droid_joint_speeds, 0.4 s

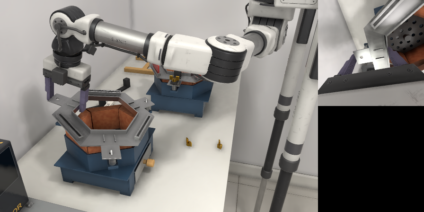R joints -78 93 80 79 88 88 89, 750 368 980, 21 -1 -98, -98 0 -21, 88. Torso joints 628. Base. Camera 306 975 1369, 25 -83 -50, -96 -28 0

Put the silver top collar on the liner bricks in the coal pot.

[0.08, 0.00, 0.06, -0.10, 0.00, 0.06, 0.01, 0.29, 0.000, 0.000, 0.000, 0.000]
